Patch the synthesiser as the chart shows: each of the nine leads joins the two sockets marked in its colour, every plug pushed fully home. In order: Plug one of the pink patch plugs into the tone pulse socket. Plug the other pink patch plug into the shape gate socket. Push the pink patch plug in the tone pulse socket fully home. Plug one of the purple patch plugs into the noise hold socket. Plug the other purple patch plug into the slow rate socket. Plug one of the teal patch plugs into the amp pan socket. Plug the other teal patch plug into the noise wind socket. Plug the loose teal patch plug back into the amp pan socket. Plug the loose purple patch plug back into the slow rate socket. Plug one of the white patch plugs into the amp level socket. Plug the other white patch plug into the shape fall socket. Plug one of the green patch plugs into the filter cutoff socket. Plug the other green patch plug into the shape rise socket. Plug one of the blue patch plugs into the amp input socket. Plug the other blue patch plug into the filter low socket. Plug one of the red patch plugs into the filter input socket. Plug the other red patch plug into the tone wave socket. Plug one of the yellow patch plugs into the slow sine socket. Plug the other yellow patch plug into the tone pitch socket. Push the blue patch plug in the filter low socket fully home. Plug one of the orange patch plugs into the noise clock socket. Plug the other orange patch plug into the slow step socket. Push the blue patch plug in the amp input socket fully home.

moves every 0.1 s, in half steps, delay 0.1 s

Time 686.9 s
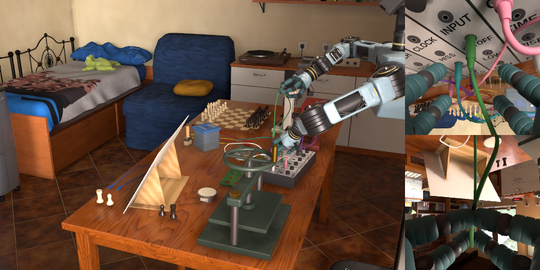C521 R587628713421550465540500408000t519495609i519507609m481507629r481493629e679592791 L589688712474576559408499461048t518532631i519468631m481470631r481530631e598619608

R475510527 L521414450e495454445
R478506524 L520422435e503456430
R480502520 L508430434e506456432
R487502512 L468442454501500498500e503454452
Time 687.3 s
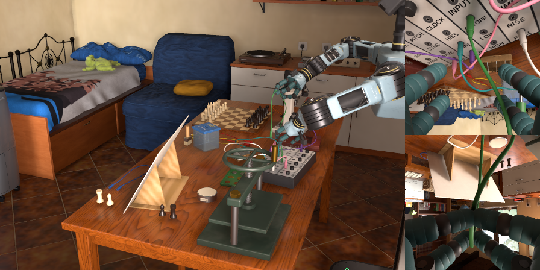C521 R583630717421550465540500408000t519495609i519507609m481507629r481493629e680592791 L592674705473576559408498461048t518532631i519468631m481468631r481531631e597611599

L427454479e496450477
L404462498499498497500e492460499
L406468505e490466509
R502498501 L436476506
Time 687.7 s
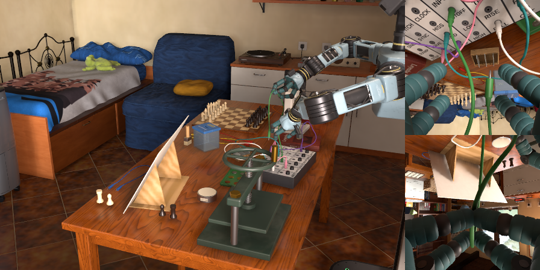C521 R581630719421550465540500408000t519495609i519507609m481507629r481493629e679592791 L583666700474576559408499461048t518532631i519468631m481468631r481532631e596604593

hold
L492494499
hold
hold
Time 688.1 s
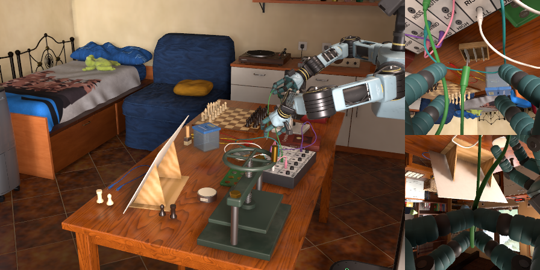C521 R581630719421550465540500408000t519495609i519507609m481507629r481493629e680592791 L575663700474577559408500460048t518532631i519468631m481468631r481532631e596601594

hold
hold
hold
R505500498 Lm500500501
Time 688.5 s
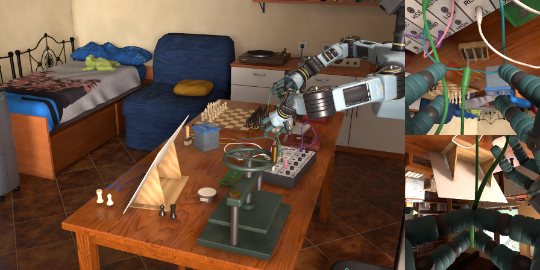C521 R581630719421550465540500408000t519495609i519507609m481507629r481493629e680592791 L575663700474577559408499460048t518532631i519468631m481468631r481532631e596601594

hold
hold
Lm500501500
hold
